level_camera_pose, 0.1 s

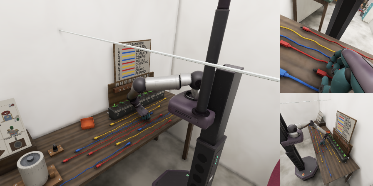R 82 818 1221, 22 95 21, 68 0 -74, 11, tips 17 28 106, 18 65 108, 6 44 74, -10 40 66, -22 39 60. Base. Camera 834, 1 43 90, 100 -3 0
R521705555522595521568500426011t500500500i500500500m500500500r500500500l500500500 B500500500

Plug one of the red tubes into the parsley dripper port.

R522709556522595521567501426011i500499500m500501500
